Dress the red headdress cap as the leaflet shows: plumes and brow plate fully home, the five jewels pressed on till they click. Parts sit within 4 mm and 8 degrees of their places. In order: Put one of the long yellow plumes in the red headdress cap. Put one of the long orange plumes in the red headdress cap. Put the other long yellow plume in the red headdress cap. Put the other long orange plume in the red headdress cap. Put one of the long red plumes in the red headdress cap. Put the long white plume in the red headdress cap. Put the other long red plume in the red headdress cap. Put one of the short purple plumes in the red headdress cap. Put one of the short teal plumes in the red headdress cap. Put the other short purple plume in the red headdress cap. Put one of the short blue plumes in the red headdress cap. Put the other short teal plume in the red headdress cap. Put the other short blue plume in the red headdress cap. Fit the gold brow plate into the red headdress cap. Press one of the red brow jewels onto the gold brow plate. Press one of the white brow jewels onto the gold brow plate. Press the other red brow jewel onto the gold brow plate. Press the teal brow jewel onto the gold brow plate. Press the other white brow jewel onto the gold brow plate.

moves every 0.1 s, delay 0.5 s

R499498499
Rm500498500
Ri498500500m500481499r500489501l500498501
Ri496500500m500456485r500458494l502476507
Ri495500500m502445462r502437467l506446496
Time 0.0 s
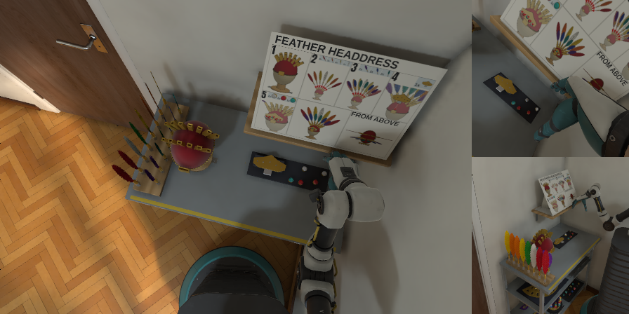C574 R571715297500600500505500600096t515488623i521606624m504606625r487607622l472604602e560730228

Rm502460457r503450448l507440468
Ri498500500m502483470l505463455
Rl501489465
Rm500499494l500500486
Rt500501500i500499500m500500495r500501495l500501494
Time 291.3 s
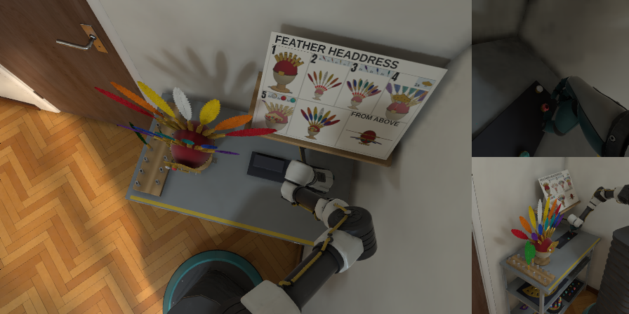C574 R583785308504600500600496497017t517525607i517569608m507543574r490540566l478539560e568679252

R496499498
R496502498
R498505499
R499506499
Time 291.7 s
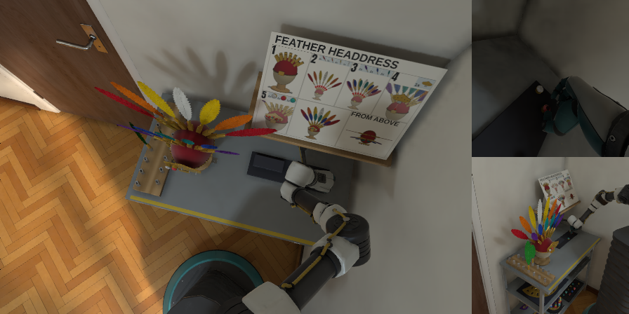C574 R583785308505600500600495497017t517525607i517569608m507543574r490540566l478539560e568681251

R499506499
R498505500500500500500
R498503500
R499500500
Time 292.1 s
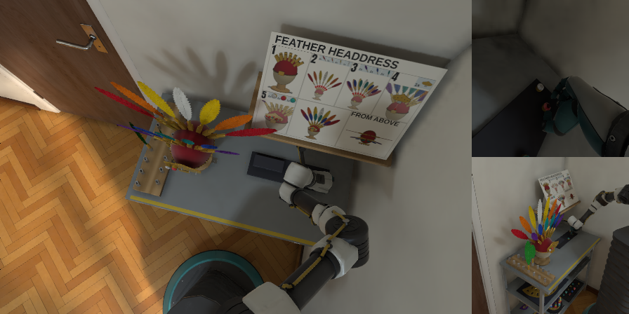C574 R583787308505600500600495497017t517525607i517569608m507543574r490540566l478539560e567684250

hold
R499498499
Rt500505500i500495500
hold
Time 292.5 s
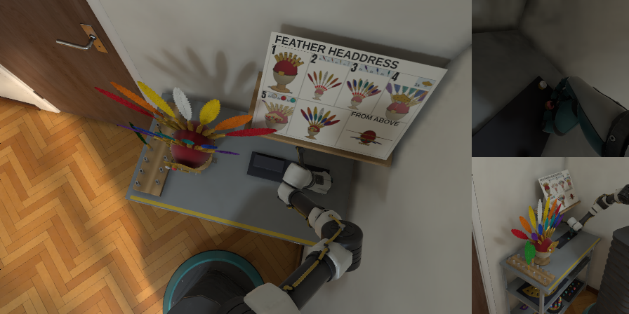C574 R582790308505600500600495497017t517525607i517569608m507543574r490540566l478539560e565688248

Ri500495500
Rt500502500i501495500
Ri501495500
Rt500502500i501495500
Rt500499499i500499499
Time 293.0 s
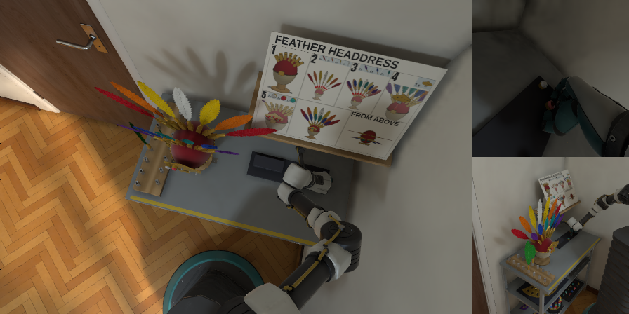C574 R583790308505600500600495497013t517527607i517566608m507543574r490540566l478539560e565689247

Rt500502498i500498498m500500499r500500499l501500499
Rt501505497i501496497m500500497r500500497l501500497
Ri501495498
Rt500505498i501493497m500500497r500500497l501500497
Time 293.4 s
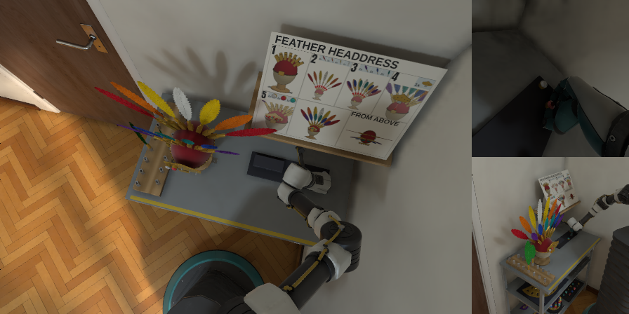C574 R583790308505600500600495497007t517530607i518561608m507543574r490540566l478539560e565689247

R499496499t500505498m500500497r500500497l501501497
R499494499m500500497r500500497
R499490500m500500497r500500497l500500498
R499489500m500500497r500500497l500500498
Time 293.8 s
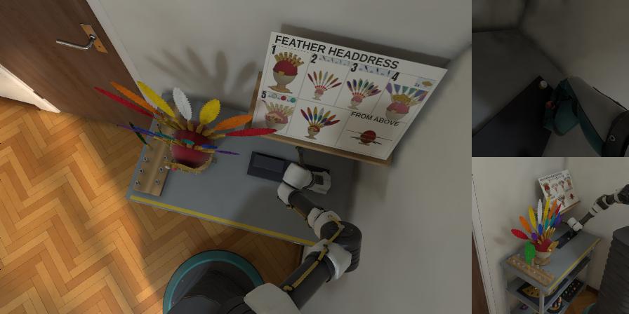C574 R583790308505600500600495497006t518531606i518560607m507543572r490540564l479539558e565689247

R498492500
Rm500500497r500501498l500501498
R499497500
hold
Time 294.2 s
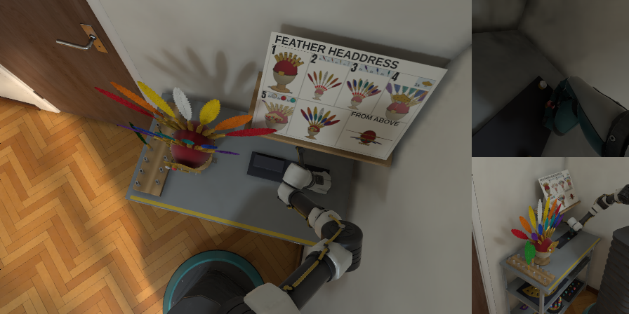C574 R583789307505600500600495497005t518532606i518560608m507543568r490540561l479540555e566686248

R498496499m500501499r499501499l500501499
R491490499499499502500
R483484498499497503500
R476484498500491501500t499504498m500501499r500501499
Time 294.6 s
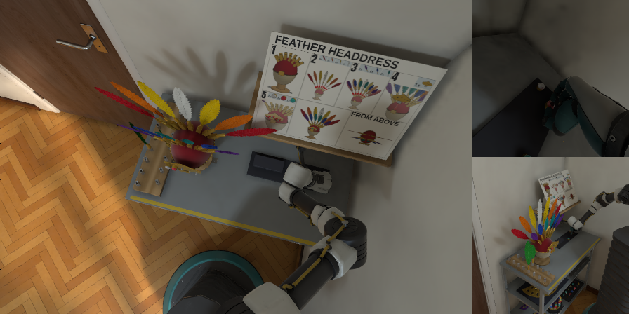C574 R582787308505600500600495497005t518532606i518560608m507543564r490540558l479540552e567684250

R471487498500486499500
R471490499501484498500
R473493499503482497500
R474494500504482497500
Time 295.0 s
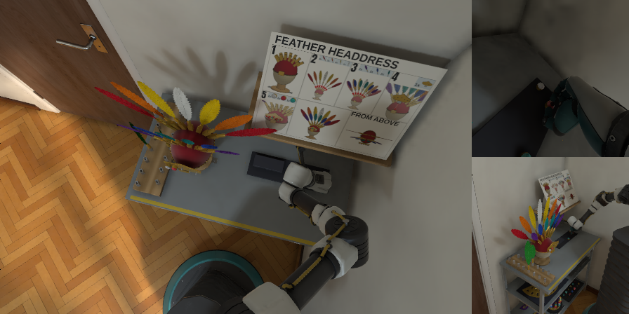C574 R579784307502600500600498500006t519532606i518560608m507544563r490541557l478541551e568677253

R474495500505483498500
R473494501506483497500
R473494500507482497500
R472494500508483496500
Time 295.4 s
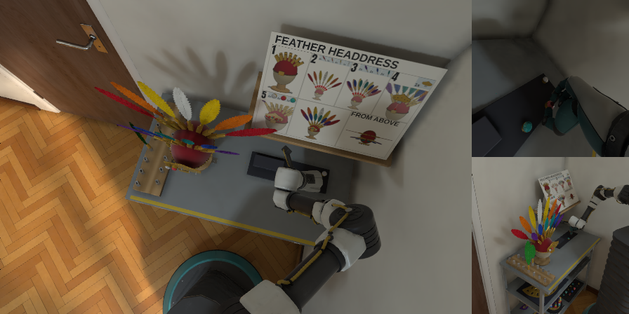C574 R567780307505600503597494523006t518532607i518560608m507545562r490542556l478542551e569673254

R472493500509484496500
R471492499510485495500
R470492499510485494500
R469492499510485493500
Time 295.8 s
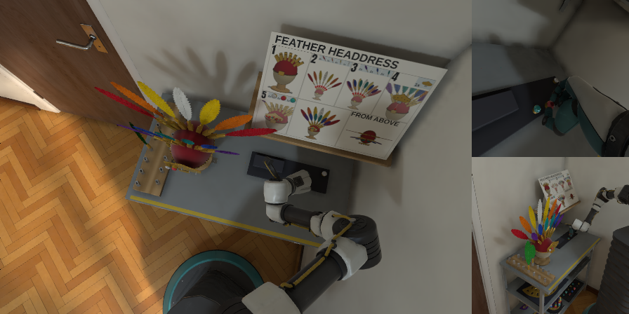C574 R556778308507599513587487547006t518532607i518560608m507545562r490542556l478542551e571679247

R470491499511486493500
R469490498511487492500
R469489497511488490500
R469489497511488489500
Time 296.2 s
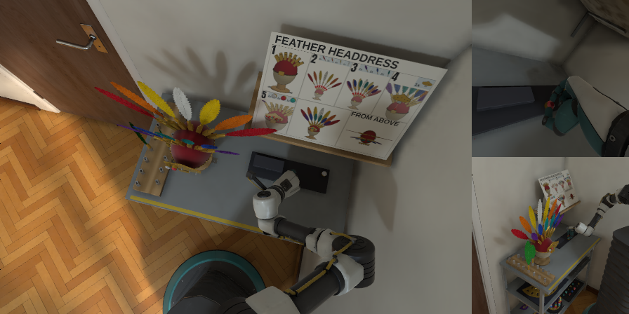C574 R546776308510596526575476561006t518532607i518560608m507545562r490542556l478542551e570691234

R469489497511489489500
R469489497511490488500
R469488497510491488500
R470488496510491487500
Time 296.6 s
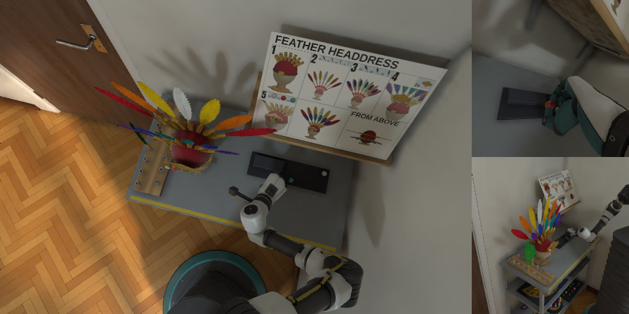C574 R533772308514589543558457570006t518532607i518560608m507545562r490542556l478542551e564703223

R470488496511491487500
R470488496511492487500
R470488496510492487500
R470488495510492486500
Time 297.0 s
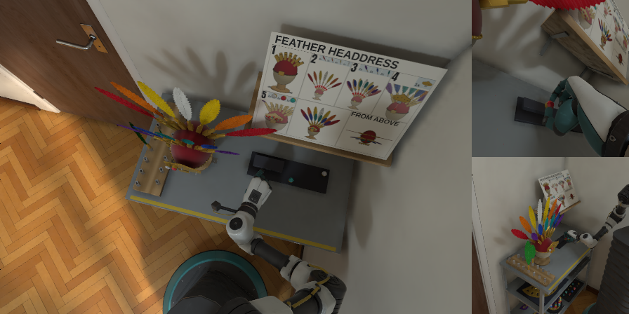C574 R520767307522578559537438569006t518532607i518560608m507545562r490542556l478542551e555712215

R469488495511493486500
R469488495511493487500
R469488495511493487500
R469489495511493487500
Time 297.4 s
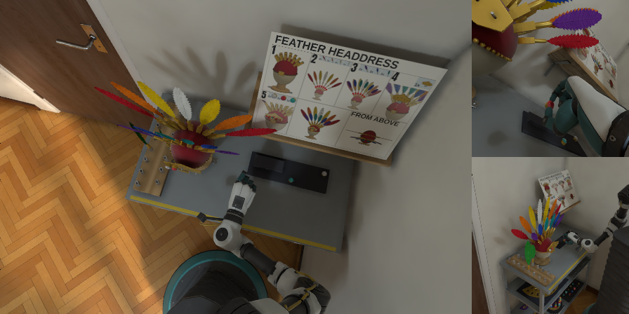C574 R508762306528563573515422561006t518532607i518560608m507545562r490542556l478542551e547718211

R468489495512494487500
R468489495512494487500
R467488495512493487500
R467488496512493488500
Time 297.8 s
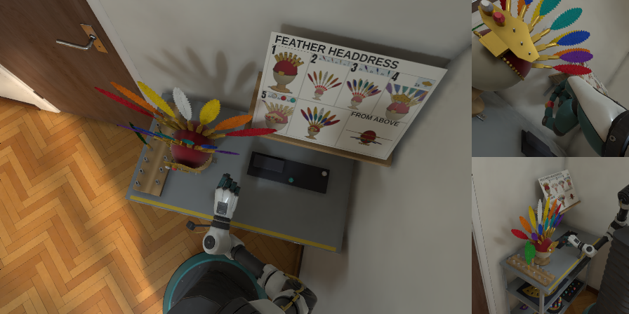C574 R493755304531541586489412546006t518532607i518560608m507545562r490542556l478542551e540722210

R468488498512494489500
R470489502511494491500
R473490506509494494500
R482492512505496498500
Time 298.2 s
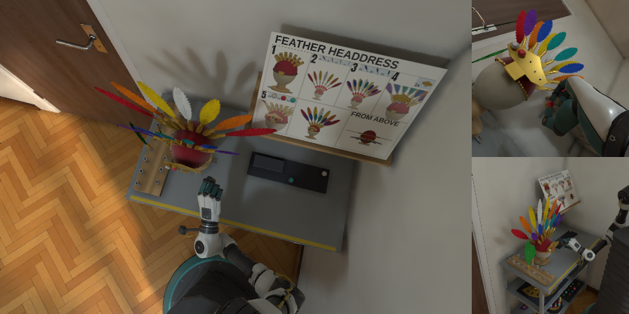C574 R481751302529522593471409530006t518532607i518560608m507545562r490542556l478542551e532725212

R492495515
R498497510
hold
hold
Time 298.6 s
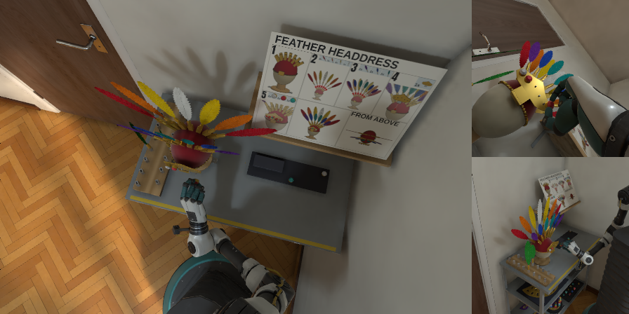C574 R468746302522501597455411511006t518532607i518560608m507545562r490542556l478542551e526726217

hold
hold
hold
R499500500
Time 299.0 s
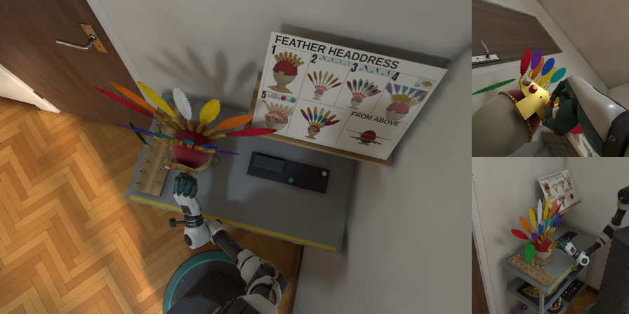C574 R464744307520498598454411508006t518532607i518560608m507545562r490542556l478542551e524726220

hold
Rt498504497r500501499
R499499499
hold
R499499499501500500500
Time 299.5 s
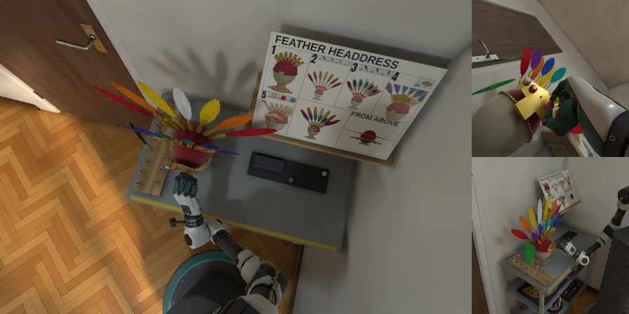C574 R465744307520498598455411508006t518532607i518560608m507545562r490542556l478542551e524726220

R498501499503499499500
R497503499505498499500
R499502501504499499500
R500500503
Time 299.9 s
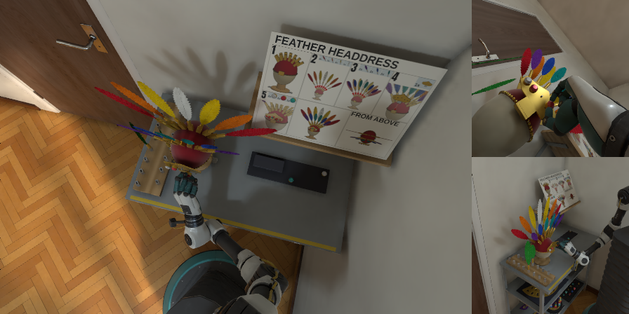C574 R465744307520498598455411508006t517532607i518561608m507545562r490543556l478542551e524727220

R500498504
R500498504
R501499504
R501499504
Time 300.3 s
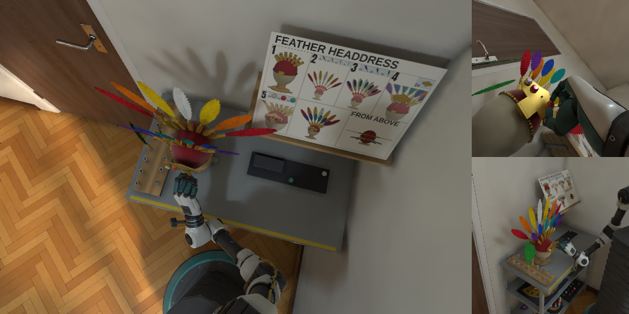C574 R464745307518493598454411503006t517532606i518561608m507545562r490543556l478542551e523727222

hold
R499499501
hold
hold
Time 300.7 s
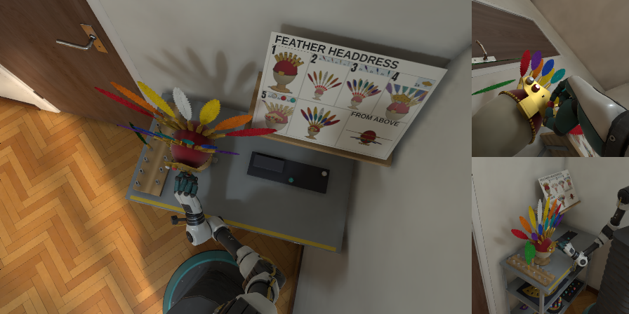C574 R465745308519493598454411502006t517532606i518561608m507545562r490543556l478542551e523726223

Rt500506497i502490495m500500501r500500501
Rt501512494i503484491m500500502l500500501
Rt502518490i504480487
R499499500m499500500
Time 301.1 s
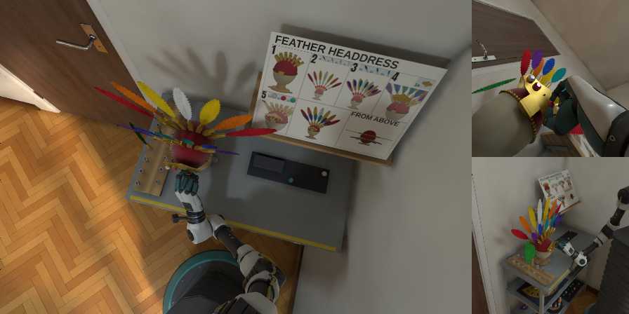C574 R465745309519493598453412502006t517532606i518561608m507545562r490543556l478542551e523726224

R499499501t502519489i502479487m500500499r500500499l500500499
R499499502
R500499503
R501499505
R501499507
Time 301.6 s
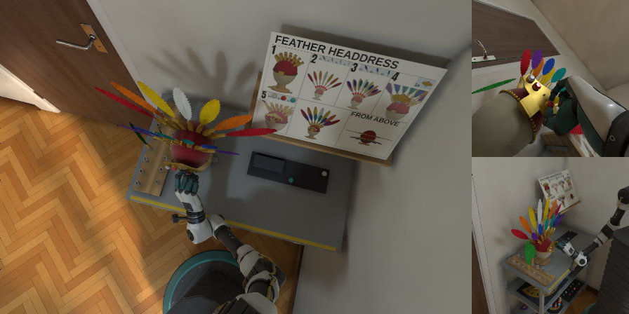C574 R465745309519493598454411502006t517532607i520561608m507545564r490543557l478542552e523726224

R501499509
R502499511
R502499512
R502499513
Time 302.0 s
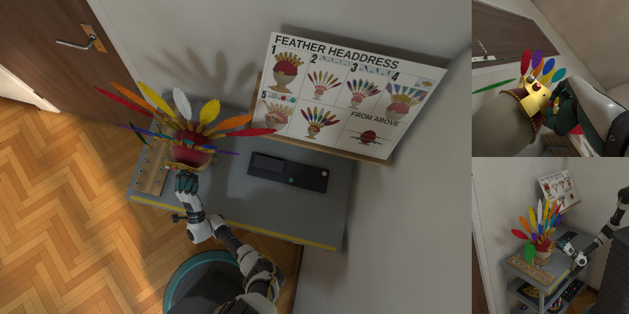C574 R465745310518493598453412502006t517532606i518560609m507545563r490543556l478542551e523726224

R499500501
R499500501
Rt502519489
hold
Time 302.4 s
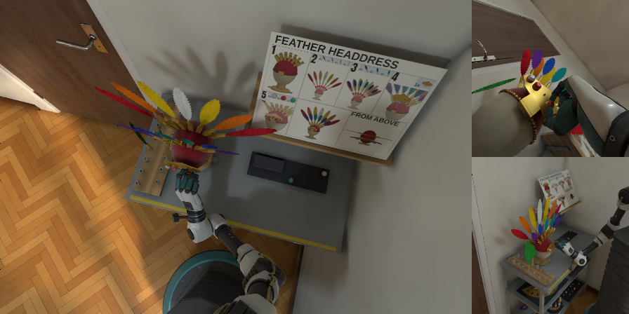C574 R465745310518493598453412502006t518532606i518561608m507545563r490543556l478542551e523726225

hold
hold
R499499500
hold
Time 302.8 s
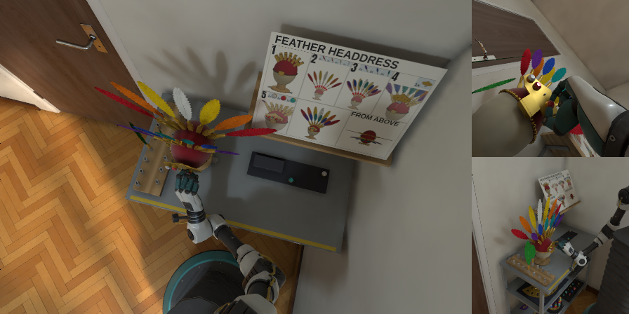C574 R465745310518493598454411502005t518533606i518561609m507545563r490543556l478542551e523726224

hold
hold
R499499499
hold
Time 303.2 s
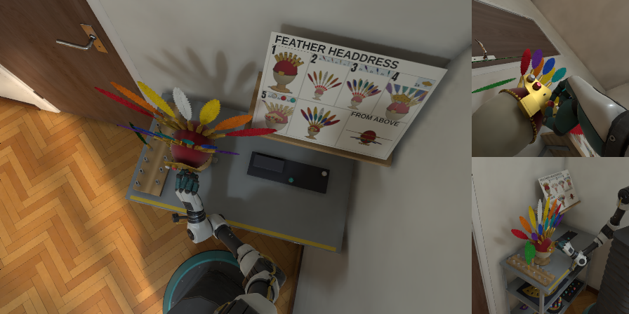C574 R465745310518493598453412502005t518532606i518561609m507545563r490543556l478542551e523726224

hold
hold
Rt501516491i504483489
Rt500506497i501493497
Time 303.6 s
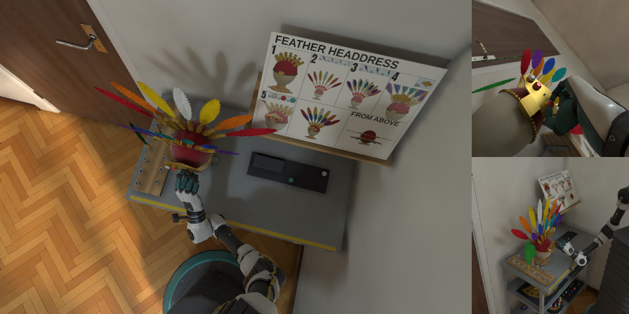C574 R465745310519493598453412502005t518532606i518561609m507545563r490543556l478542551e523726224

Rt500499500i500501500
Rt500497500i500503500
R499499500t500495500i500505500
Rt500495500
Rt500499500
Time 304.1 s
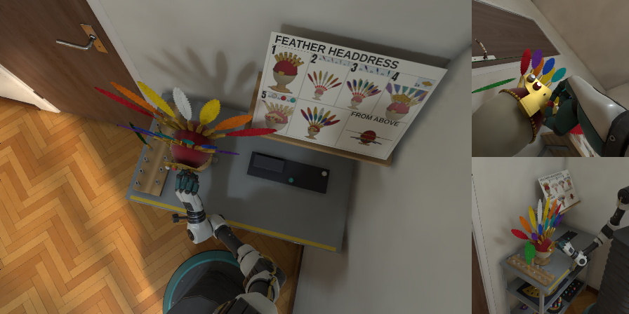C574 R465745310519493598453412502005t518532607i518560609m507545563r490543556l478542551e523726224

Ri500501499m500499505r500500503l501499504
R499498499t499498500i499504499m500500506r500499504l500499503
R498499492m500500506r500498507l501498505
R499500485m500500506r500499504l500499503
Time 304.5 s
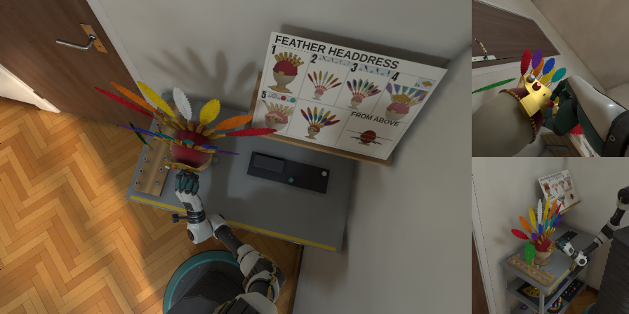C574 R465745310519493598453412502011t518528606i518565609m507545563r490543556l478542551e523726224

R507502484497502501500r500501503l500500503
R516503488494504504500m499499504r500500502l500500503
R522503494492504508500l501500502
R526504498490504511500r500500502
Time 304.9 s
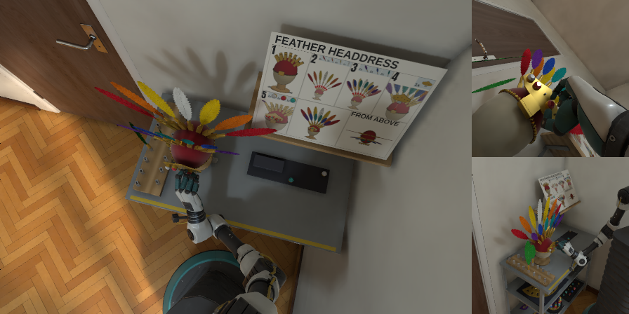C574 R465745309519493598454411502015t518527606i517568608m507544568r490542559l478540554e523726223

R527505502488504512500r500500502l501500501
R526506503488505513500i500499500r500499501
R525506503489505514500r500499501
R525506503489504514500
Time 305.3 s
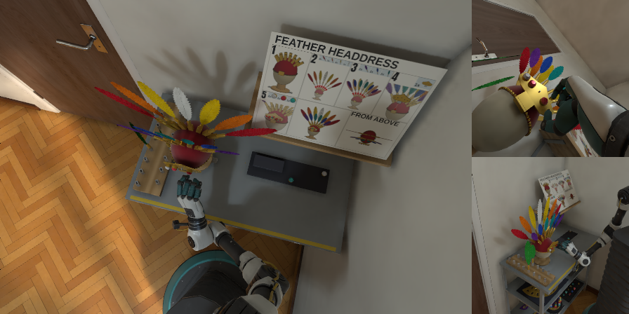C574 R470747304522500598458410510017t518525607i517570608m506544574r490541564l478540558e527726217

R525505504489504514500
R525506505489505514500
R524507504489505514500
R524507504489505515500
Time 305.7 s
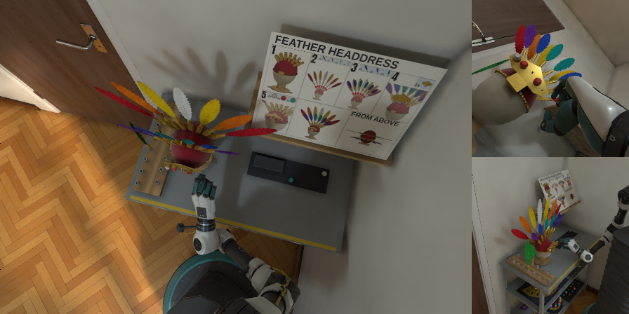C574 R482750305526521594476407528016t517525607i517569608m506543574r490541566l479539559e534724214

R524506504490505515500
R523506504491505514500
R523507504490506514500
R523507504490506514500
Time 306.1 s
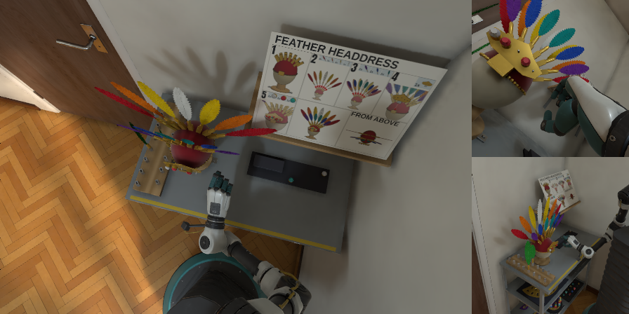C574 R495755307524545586501411546016t517525607i517569608m506543574r490540566l479539559e541721212

R523507504490506515500
R523507503490506514500
R523507503490507513500
R523508503490508513500
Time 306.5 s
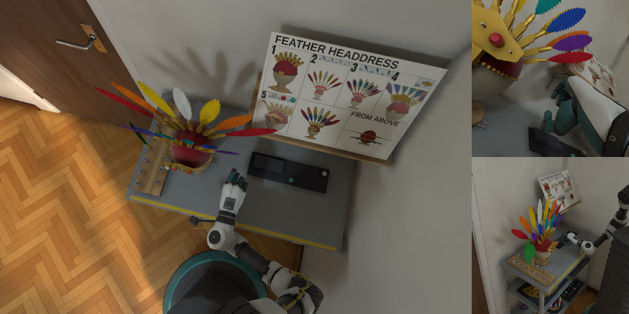C574 R506759308518563576524422558016t517525607i517569608m506543574r490540566l479539559e549717213

R523508503490509513500
R523507502490509513500
R522507502490509512500
R523507501489510511500
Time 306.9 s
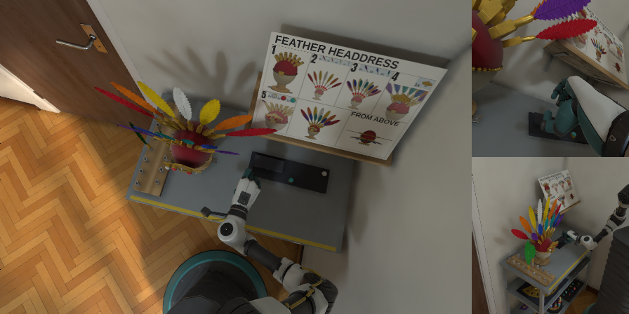C574 R515763309510575566543437565016t517525607i517569608m506543574r490540566l479539559e557710217

R524507501489512510500
R524507501489513509500
R524506501490514507500
R524506501490514506500
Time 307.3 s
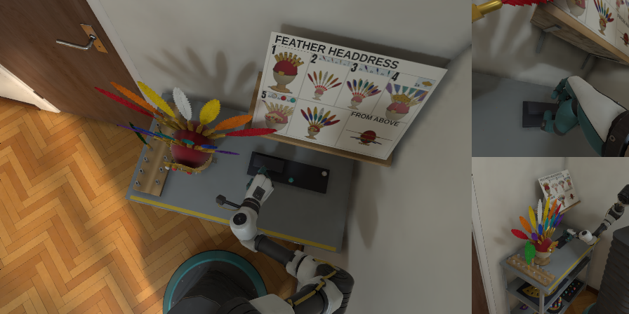C574 R525767310501585553562458566016t517525607i517569608m506543574r490540566l479539559e565701225

R523506500490515505500
R524507500491516504500
R525508500492516504500
R525509500492516503500
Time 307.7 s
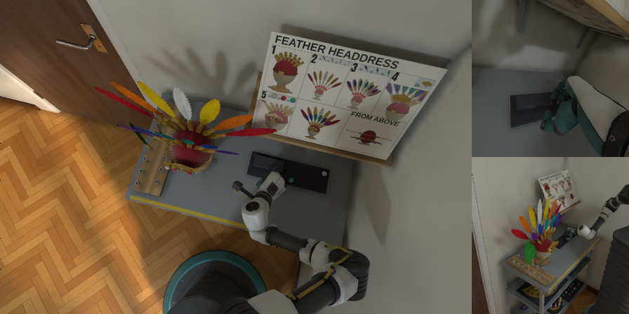C574 R537772310495593537580481557016t517525607i517569608m506543574r490540566l479539559e571688236

R525511502494514501500
R522514503497511500500
R517516502499507499500
R509516500
